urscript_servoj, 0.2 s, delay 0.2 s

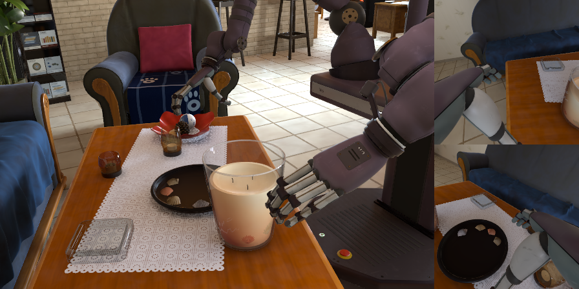R joints 30 27 10 127 -46 -13 26, 547 -293 721, 1 36 -93, 100 -1 0, 114, tips 15 -48 121, 21 133 124, 4 133 123, -13 134 119, -31 134 100. L joints 59 40 47 89 -13 30 -17, 630 410 790, -2 -44 -90, -100 2 1, 114, tips 15 48 120, 21 -133 124, 4 -134 123, -13 -134 119, -31 -134 100. Torso joints 409. Camera 1023 900 1169, -36 -84 -41, -91 41 -5
servoj([0.5311, 0.4764, 0.1714, 2.2252, -0.8076, -0.2324, 0.4597]) # right
rq_move(0) # right
set_thumb([0.015, -0.048, 0.121]) # right
set_index([0.021, 0.133, 0.124]) # right
set_middle([0.004, 0.133, 0.123]) # right
set_ring([-0.013, 0.134, 0.119]) # right
set_little([-0.031, 0.134, 0.100]) # right
servoj([1.0380, 0.6919, 0.8213, 1.5608, -0.2313, 0.5271, -0.2998]) # left
rq_move(0) # left
set_thumb([0.015, 0.048, 0.120]) # left
set_index([0.021, -0.133, 0.124]) # left
set_middle([0.004, -0.134, 0.123]) # left
set_ring([-0.013, -0.134, 0.119]) # left
set_little([-0.031, -0.134, 0.100]) # left
set_torso([0.409])

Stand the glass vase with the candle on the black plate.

servoj([0.7041, 0.7786, 0.3873, 2.1403, -0.9528, -0.3906, 0.6662]) # right
set_index([0.021, 0.133, 0.123]) # right
set_little([-0.031, 0.133, 0.100]) # right
servoj([1.1471, 0.9465, 0.9562, 1.5576, -0.0927, 0.5477, -0.3997]) # left
set_thumb([0.015, 0.048, 0.121]) # left
set_index([0.021, -0.134, 0.123]) # left
set_middle([0.004, -0.133, 0.124]) # left
